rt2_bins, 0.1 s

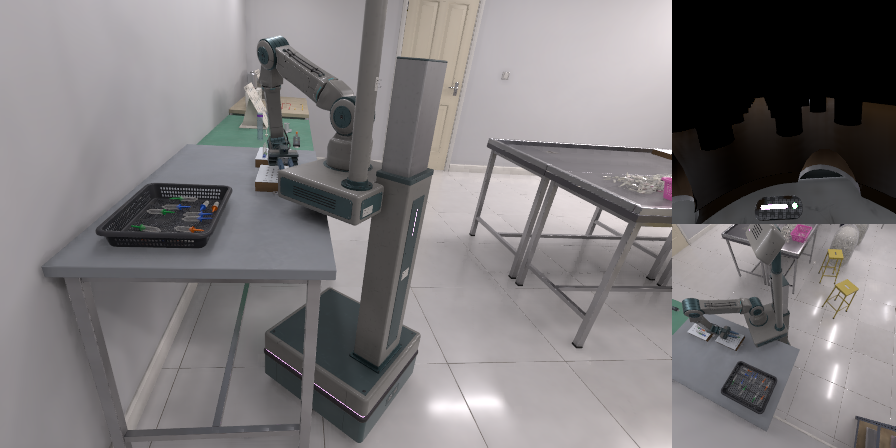R 291 45 73, -80 56 -19, -57 -82 0, 22. Base. Camera -587 969 465, 52 -74 -43, -80 -60 8

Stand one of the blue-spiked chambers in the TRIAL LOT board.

0 128 128 135 128 128 128 203 128 128 128
